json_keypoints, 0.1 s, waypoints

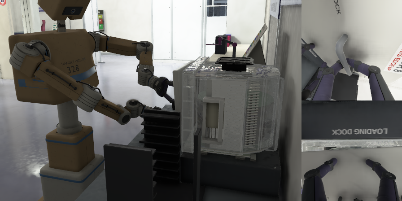R 606 -29 973, 98 -5 -18, 6 100 5, 73, tips 0 -46 146, 0 44 146. L 596 -14 1090, 86 -46 -22, 22 -6 97, 0, tips 0 -1 141, 0 -11 147. Base. Camera 885 -1255 1455, -31 91 -29, 95 32 -2
{"right": {"points": [487.8, -23.1, 994.8, 602.8, -75.4, 970.7, 608.3, 17.1, 974.9], "thumb": [0.0, -45.5, 145.8], "index": [0.0, 43.9, 146.3]}, "left": {"points": [493.5, 41.5, 1116.3, 598.6, -14.7, 1099.6, 594.2, -13.6, 1080.1], "thumb": [0.0, -0.8, 140.7], "index": [0.0, -10.8, 147.2]}, "base": [0.0, 0.0, 0.000]}

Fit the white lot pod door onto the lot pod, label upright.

{"right": {"points": [493.6, -15.1, 988.5, 607.7, -72.8, 964.7, 614.9, 27.1, 968.2], "thumb": [0.0, -46.3, 145.8], "index": [0.0, 51.9, 146.3]}, "left": {"points": [497.5, 48.3, 1110.7, 602.5, -8.2, 1093.4, 598.0, -7.1, 1074.0], "thumb": [0.0, -8.5, 136.3], "index": [0.0, 19.5, 129.8]}, "base": [0.2, -0.5, 0.000]}
